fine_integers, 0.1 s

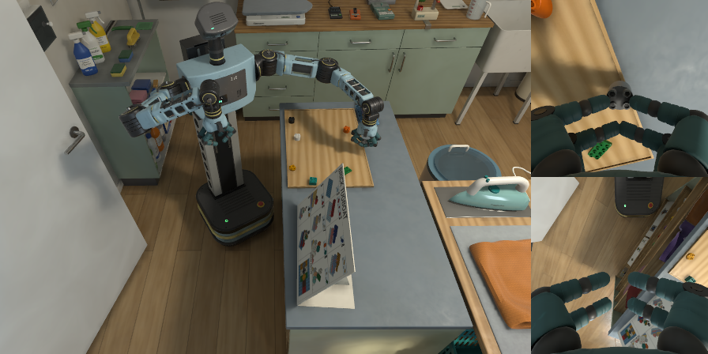R 415 -179 1145, 0 0 -100, 0 100 0, 19, tips 19 -18 109, 19 17 109, -19 17 109, -19 -17 109. L 545 462 914, 1 0 -100, 79 61 1, 20, tips 19 18 108, 19 -18 108, -19 -6 108, -19 6 108. Base. Camera 1356 -494 2037, -59 32 -75, 50 86 -3
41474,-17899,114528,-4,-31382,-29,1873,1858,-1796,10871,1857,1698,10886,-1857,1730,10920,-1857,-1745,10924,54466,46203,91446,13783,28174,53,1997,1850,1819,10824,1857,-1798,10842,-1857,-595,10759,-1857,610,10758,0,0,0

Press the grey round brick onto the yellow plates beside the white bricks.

41425,-17821,114556,-6,-31391,-36,1905,1858,-1808,10878,1857,1718,10898,-1857,1738,10912,-1857,-1753,10915,49363,52526,93685,11705,29111,41,523,1850,1476,10648,1857,-1259,10561,-1857,-114,10444,-1857,125,10456,-16,8,1
